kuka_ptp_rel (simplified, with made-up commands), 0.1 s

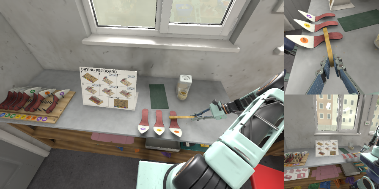R joints 47 67 5 80 31 70 21, 447 -177 46, 2 74 -68, 99 5 9, 13. Torso joints 409. Base. Head 6 49. Camera -2 143 762, 66 7 -75, 10 -99 0

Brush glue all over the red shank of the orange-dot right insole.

PTP_REL {A1 0.09, A2 0.04, A3 -0.10, A4 -0.19, A5 -0.06, A6 -0.07, A7 -0.07}
GRIP(9.3)
